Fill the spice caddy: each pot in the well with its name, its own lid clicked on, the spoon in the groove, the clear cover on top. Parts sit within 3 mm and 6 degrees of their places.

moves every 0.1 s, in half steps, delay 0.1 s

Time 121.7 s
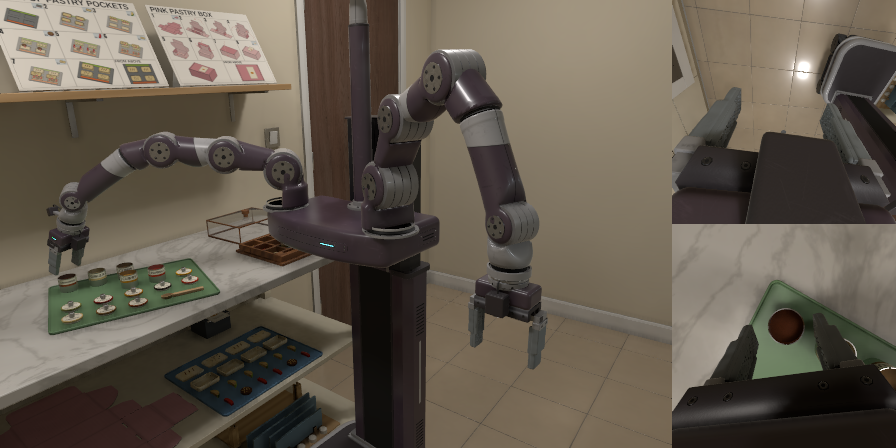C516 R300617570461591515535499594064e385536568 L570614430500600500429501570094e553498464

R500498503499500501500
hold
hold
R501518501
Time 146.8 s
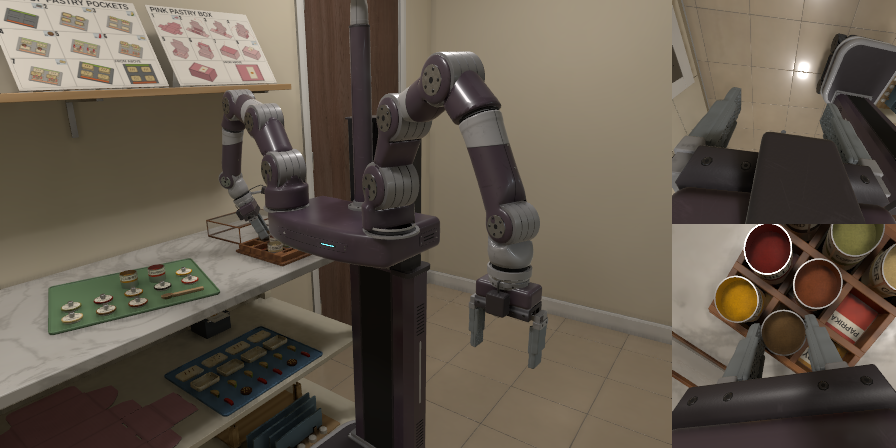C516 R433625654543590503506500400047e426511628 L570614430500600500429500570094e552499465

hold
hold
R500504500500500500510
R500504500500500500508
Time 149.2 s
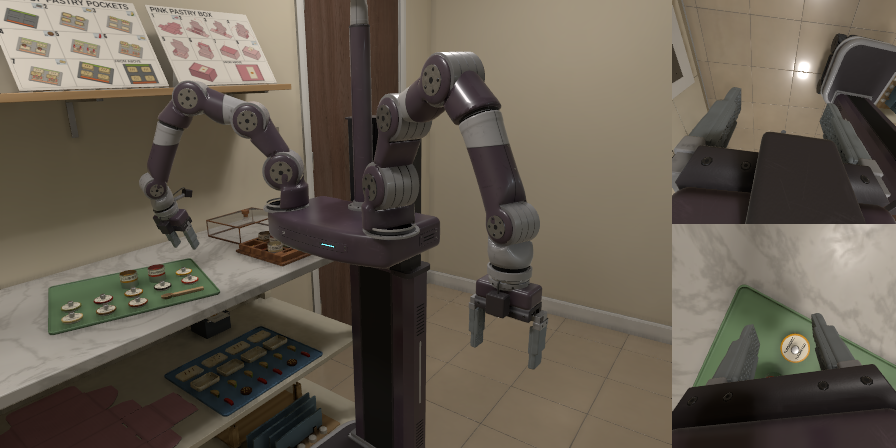C516 R375615598514590541595500469064e404505575 L570614430500600500429501570094e552499465

R425510425499478501500
R439510437499486501500
R457510455
R477506477499498501500
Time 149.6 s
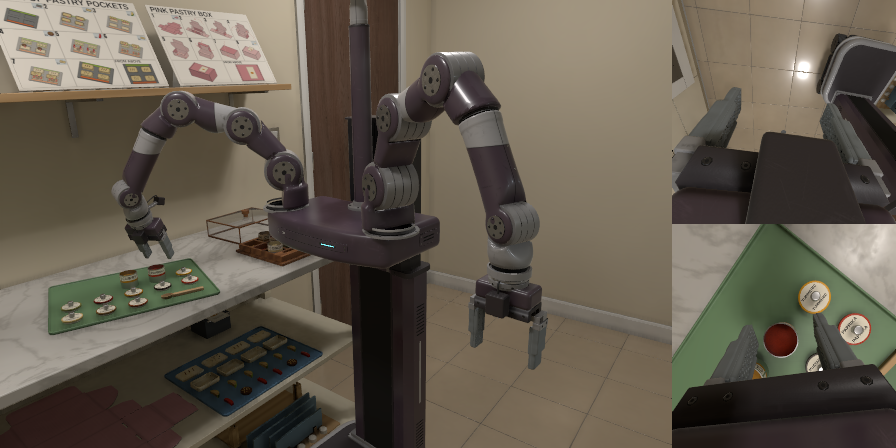C516 R362617584509590542598500479064e399511567 L570614430500600500429500570094e552499465

R493502493
hold
hold
hold
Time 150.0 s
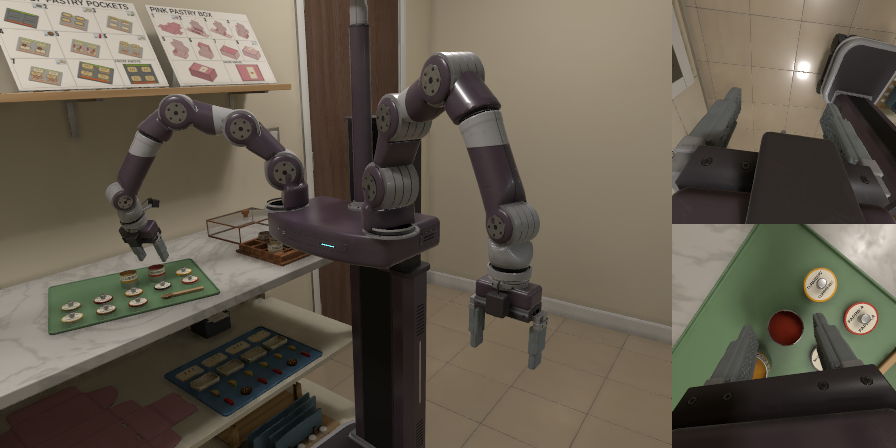C516 R361617583508590542598500480064e399512566 L570614430500600500429500570094e552499465

hold
R500498503
R501498504
R501498504
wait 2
R501520501
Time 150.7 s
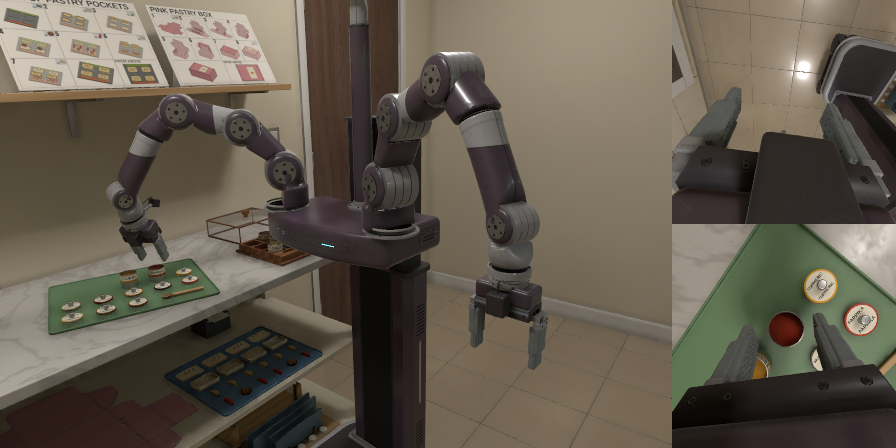C516 R361617584508590542598500480064e399512567 L570614430500600500429500570094e552499465

R501540501497498500500
R499544501
R500540503
R501524501
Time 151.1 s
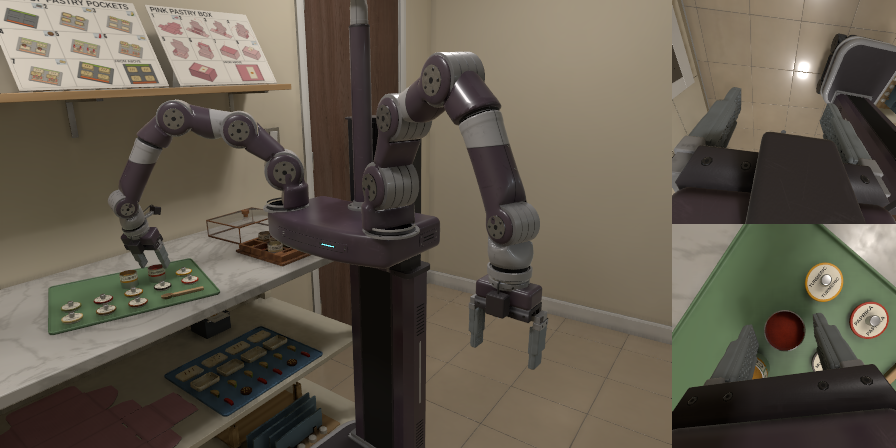C516 R360625584508591541598500481064e396518566 L570614430500600500429500570094e552499465

hold
hold
hold
hold
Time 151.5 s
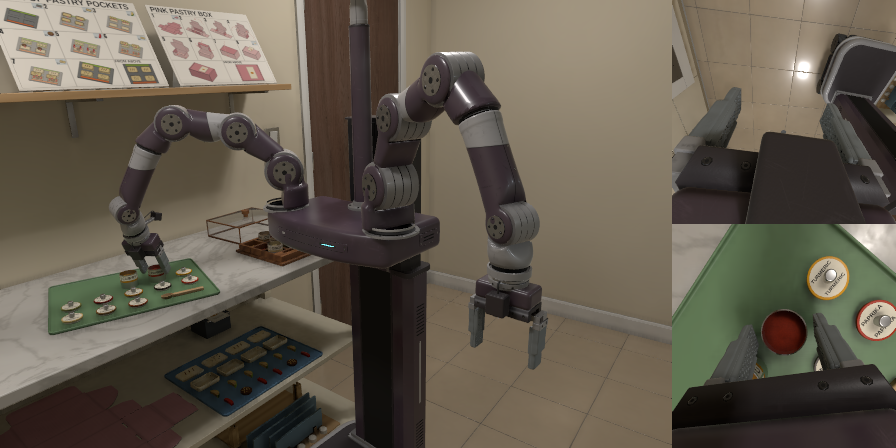C516 R361627584508591541598500481064e395518566 L570614430500600500429500570094e552499465

R501498501500500500460
R501498501500500500460
R501498501500500500460
R500500503500500500490
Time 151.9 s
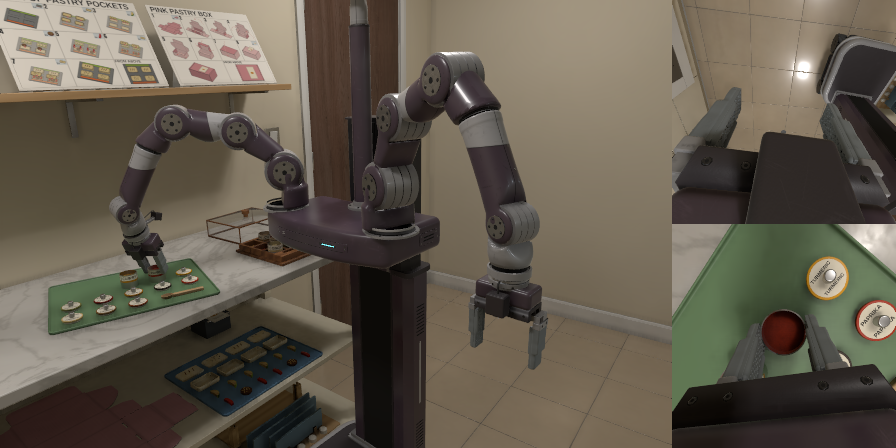C516 R361627584508591541598500481047e395518566 L570614430500600500429500570094e552499465

R500494503500500500490
R506470506500504500490
R514442511500510500500
R535434530501522499500
R558440549501534499500
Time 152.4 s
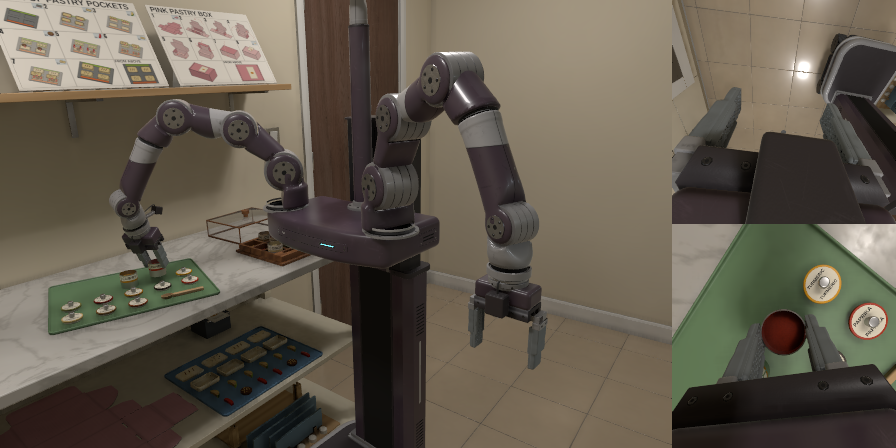C516 R363619586510591541597500475047e400510569 L570614430500600500429501570094e552499465

R574460562501544499500
R582482570501550499500
R588494573500554497500
R588496573500554497500
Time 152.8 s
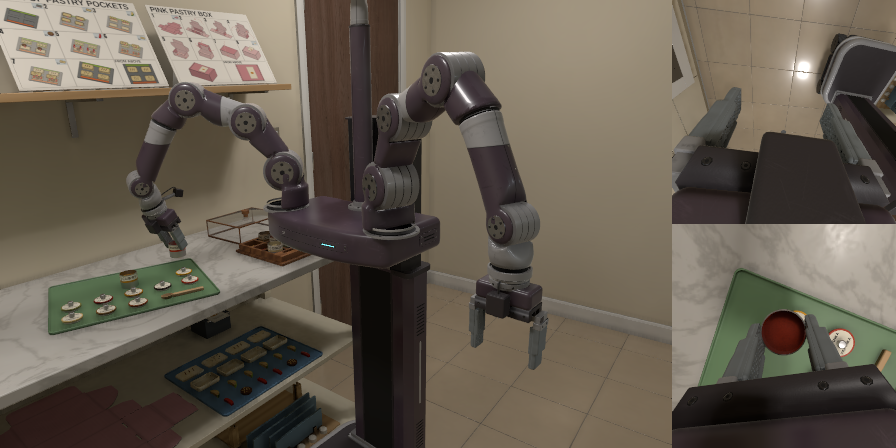C516 R379612599523591535583501444047e406503580 L570614430500600500429500570094e552499465

R588498570501554499500
R587498569501554499500
R588498570501554499500
R588498570501554499500
